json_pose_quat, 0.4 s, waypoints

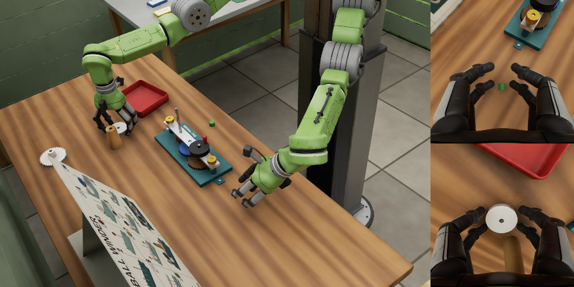R 593 -252 864, 0 0 -100, -64 77 0, 57, tips 19 -37 146, 18 36 146, -18 36 146, -18 -37 146. L 465 244 900, 31 -56 -77, -87 -49 0, 28, tips 18 22 147, 18 -21 147, -18 -22 146, -18 22 146. Base. Camera 907 908 1780, -37 -65 -67, -82 57 -10
{"right": {"position": [0.593, -0.252, 0.864], "rotation": [0.000, 0.340, -0.941, 0.000], "gripper": 0.057, "thumb": [0.019, -0.037, 0.146], "index": [0.018, 0.036, 0.146], "middle": [-0.018, 0.036, 0.146], "ring": [-0.018, -0.037, 0.146]}, "left": {"position": [0.465, 0.244, 0.900], "rotation": [0.172, 0.813, -0.474, 0.293], "gripper": 0.028, "thumb": [0.018, 0.022, 0.147], "index": [0.018, -0.021, 0.147], "middle": [-0.018, -0.022, 0.146], "ring": [-0.018, 0.022, 0.146]}, "base": [0.000, 0.000, 0.000]}

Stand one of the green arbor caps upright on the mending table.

{"right": {"index": [0.018, 0.036, 0.147], "middle": [-0.018, 0.036, 0.147], "ring": [-0.018, -0.036, 0.147]}, "left": {"position": [0.468, 0.239, 0.894], "rotation": [0.061, 0.858, -0.499, 0.104], "index": [0.018, -0.021, 0.146], "middle": [-0.018, -0.023, 0.146], "ring": [-0.018, 0.023, 0.146]}}
